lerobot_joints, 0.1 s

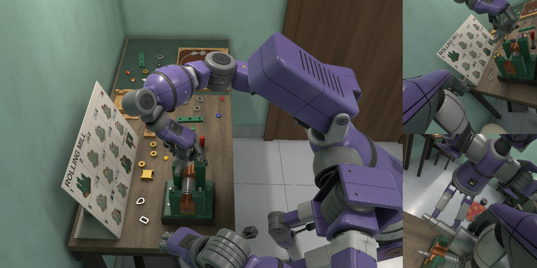R joints 134 11 -85 61 132 -115 -107, 487 -17 242, 0 1 -100, -98 18 0, 34, tips 15 22 124, 24 71 125, 6 72 125, -11 43 56. L joints 134 84 -73 113 107 -78 -7, 448 310 273, 0 0 -100, -77 64 0, 96, tips 15 12 123, 21 -106 124, 4 -106 125, -13 -107 122. Torso joints 319. Base. Camera 407 672 1095, 3 -67 -74, -100 -3 -1
{"right_j1.pos": 133.8, "right_j2.pos": 11.3, "right_j3.pos": -85.5, "right_j4.pos": 61.2, "right_j5.pos": 131.8, "right_j6.pos": -114.8, "right_j7.pos": -107.3, "right_grip.pos": 35, "right_thumb_x.pos": 15.0, "right_thumb_y.pos": 22.4, "right_thumb_z.pos": 124.2, "right_index_x.pos": 24.0, "right_index_y.pos": 71.3, "right_index_z.pos": 125.4, "right_middle_x.pos": 6.1, "right_middle_y.pos": 71.6, "right_middle_z.pos": 125.1, "right_ring_x.pos": -10.7, "right_ring_y.pos": 42.9, "right_ring_z.pos": 55.7, "left_j1.pos": 134.4, "left_j2.pos": 84.1, "left_j3.pos": -73.5, "left_j4.pos": 113.0, "left_j5.pos": 107.4, "left_j6.pos": -77.8, "left_j7.pos": -7.4, "left_grip.pos": 100, "left_thumb_x.pos": 15.0, "left_thumb_y.pos": 12.0, "left_thumb_z.pos": 123.1, "left_index_x.pos": 21.1, "left_index_y.pos": -105.7, "left_index_z.pos": 124.2, "left_middle_x.pos": 4.0, "left_middle_y.pos": -106.2, "left_middle_z.pos": 125.3, "left_ring_x.pos": -12.5, "left_ring_y.pos": -106.9, "left_ring_z.pos": 121.5, "t1.pos": 318.6, "forward.pos": 0.0, "left.pos": 0.0, "turn_left.pos": 0.0}

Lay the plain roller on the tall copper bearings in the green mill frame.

{"right_j1.pos": 133.2, "right_j2.pos": 6.6, "right_j3.pos": -88.3, "right_j4.pos": 61.0, "right_j5.pos": 131.1, "right_j6.pos": -114.8, "right_j7.pos": -113.9, "right_grip.pos": 20, "right_thumb_x.pos": 18.2, "right_thumb_y.pos": 55.1, "right_thumb_z.pos": 112.6, "right_index_x.pos": 21.4, "right_index_y.pos": 54.8, "right_index_z.pos": 120.1, "right_middle_x.pos": 5.5, "right_middle_y.pos": 54.9, "right_middle_z.pos": 118.9, "right_ring_x.pos": -10.7, "right_ring_y.pos": 42.9, "right_ring_z.pos": 55.6, "left_j1.pos": 132.5, "left_j2.pos": 84.1, "left_j3.pos": -71.5, "left_j4.pos": 113.1, "left_j5.pos": 107.2, "left_j6.pos": -77.9, "left_j7.pos": -7.2, "left_grip.pos": 100, "left_thumb_x.pos": 15.0, "left_thumb_y.pos": 12.0, "left_thumb_z.pos": 123.1, "left_index_x.pos": 21.1, "left_index_y.pos": -105.7, "left_index_z.pos": 124.2, "left_middle_x.pos": 4.0, "left_middle_y.pos": -106.2, "left_middle_z.pos": 125.3, "left_ring_x.pos": -12.5, "left_ring_y.pos": -106.9, "left_ring_z.pos": 121.5, "t1.pos": 318.5, "forward.pos": -0.1, "left.pos": 0.0, "turn_left.pos": 0.0}
